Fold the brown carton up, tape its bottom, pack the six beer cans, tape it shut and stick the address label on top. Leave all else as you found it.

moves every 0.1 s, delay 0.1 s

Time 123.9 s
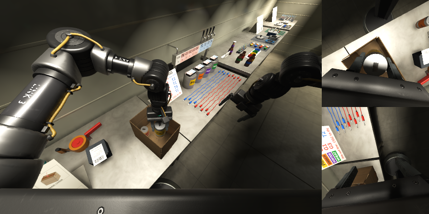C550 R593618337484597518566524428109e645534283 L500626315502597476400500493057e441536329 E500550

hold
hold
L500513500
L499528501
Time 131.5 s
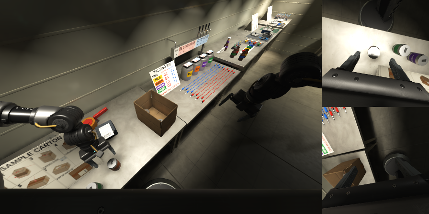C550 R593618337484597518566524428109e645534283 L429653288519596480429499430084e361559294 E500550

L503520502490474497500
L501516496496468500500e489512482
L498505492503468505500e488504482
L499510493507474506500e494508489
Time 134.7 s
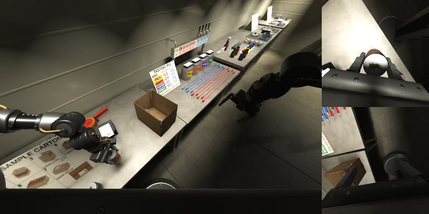C550 R593617337484597518566524428109e646534283 L441655295532594489495490401057e365562298 E500550

L546463536484487491500
L546467538486488493500
L546469540488490494500
L546472542490492496500
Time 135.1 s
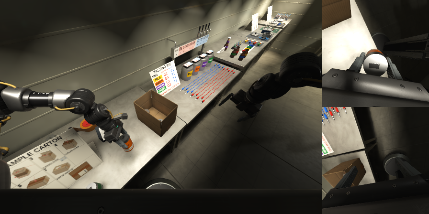C550 R593618337484597518566524428109e645534283 L458642308544587477509470405057e373557306 E500550

L545474543493493497500
L545476545496495499500e543487527
L544478546499497501500e548484527
L543480547503498503500e552481524
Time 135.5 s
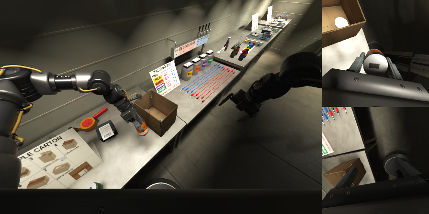C550 R593617337484597518566524428109e645534283 L477630327550582471517458411057e390553318 E500550

L542483548507500504500e556482520
L541488549511502506500e561481517
L541492551514504508500e569479513
L541497552517506510500e578478507
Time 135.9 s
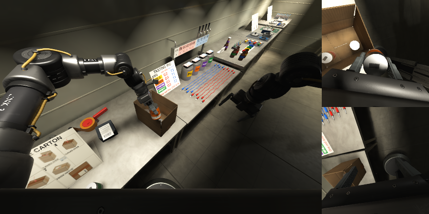C550 R593618337484597518566524428109e645534283 L498623350543588480519469407057e422543329 E500550

L537502550519508512500
L526506537517508511500
L514508522512506509500
L504507512508504506500
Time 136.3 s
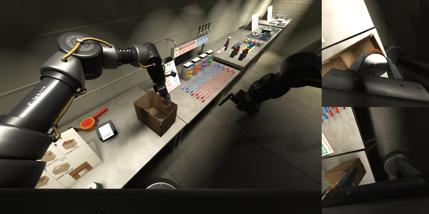C550 R592618337484597518565524428109e645534283 L511624367530595495512492401057e445539328 E500550

L499504507505502503500
L498502503
L499501501
hold
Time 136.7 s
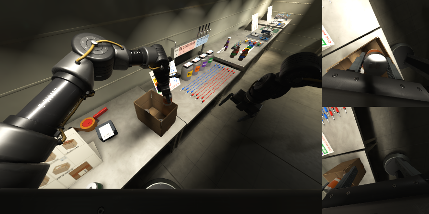C550 R593617337484597518566524428109e646534283 L513626371524597502509500400057e453539328 E500550

hold
L500513499
L499528499
L499542500
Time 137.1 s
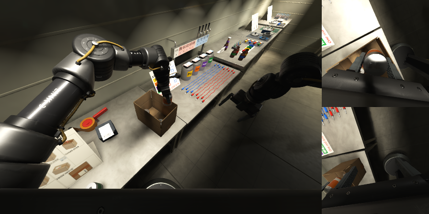C550 R593618337484597518566524428109e645534283 L513628371524597502508500400057e452541328 E500550

L499549501
L500553500
L500554499
L500552499
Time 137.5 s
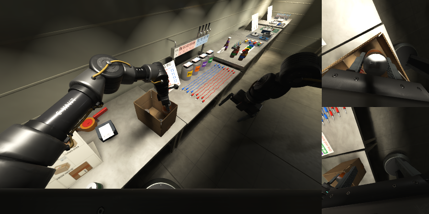C550 R593618337484597518566524428109e645534283 L513651371524597502508500400057e457560327 E500550

L500552499
L500552500
L500549500
L500536500
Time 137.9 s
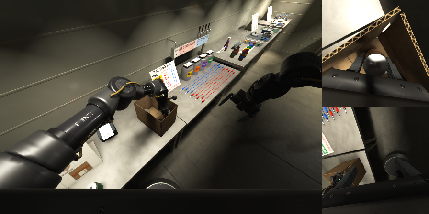C550 R593618337484597518566524428109e645534283 L513674371524597502508500400057e466579321 E500550

L500522500
L500511500
L500506500500500500510
L500502500500500500508e502502499
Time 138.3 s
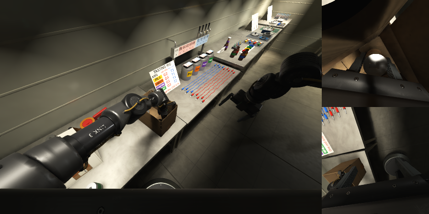C550 R593618337484597518566524428109e645534283 L513683371524597502508500400057e471586317 E500550

hold
hold
L499498500
L499487500
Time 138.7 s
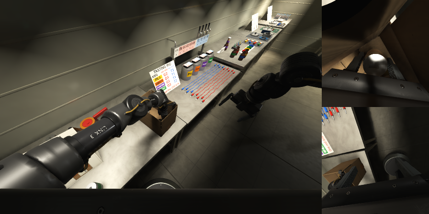C550 R593617337484597518566524428109e645534283 L513683371524597502508500400065e471586317 E500550

L499472500
L500455500
L500444500
L500440499e479450516
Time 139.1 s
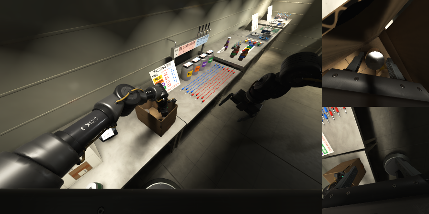C550 R593617337484597518566524428109e645534283 L513669371524597503509501400065e460570325 E500550

L500441499
L500449499
L499459499499500500520
L496467496
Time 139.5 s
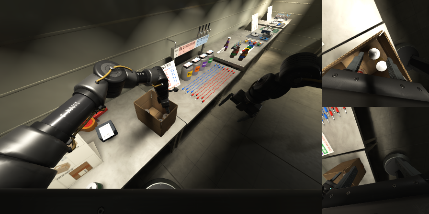C550 R593618337484597518566524428109e645534283 L513646371524597503508501400065e454554329 E500550

L492472490
L480475476
L467479463e444479503
L458488456500501499500e436486500
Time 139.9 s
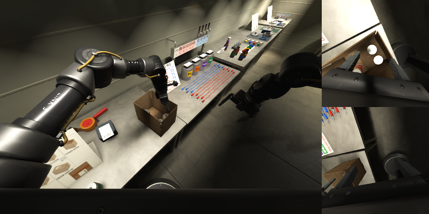C550 R592618337483597518566524428109e645534283 L507635364524597502509500400085e438544330 E500550

L454499452500501497500e433495495
L456507453499501492500e427508490
L456512453499502488500e420519483
L457514455499502486500e420523476
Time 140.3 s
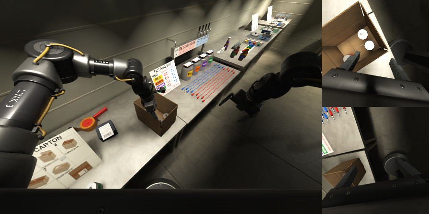C550 R593617337484597518566524428109e645534283 L489633345532595503507501400085e407546326 E500550

L456518454499502486500
L457518455500502487500
L458519455500503488500
L458518454500503490500
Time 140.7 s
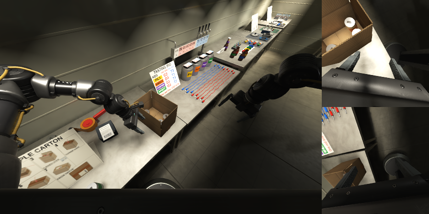C550 R593618337484597518566524428109e646535283 L471642325550587502504500400085e377559309 E500550

L458518455500503492500
L457517454501503494500
L457517454501503496500
L457516452501503499500
